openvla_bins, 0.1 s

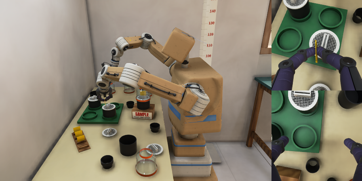R -187 -51 1437, -25 89 37, 3 -37 93, 104, tips 0 -61 146, 0 60 147. L -193 58 1238, -10 49 87, 98 -12 18, 0, tips 0 6 145, 0 -7 146. Base. Camera 1431, -4 -93 -37

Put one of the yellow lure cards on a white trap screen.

128 128 128 128 128 128 211 128 128 128 128 128 128 130 127 135 128 142 134 0 128 128 128 128 128 128 128 128 128
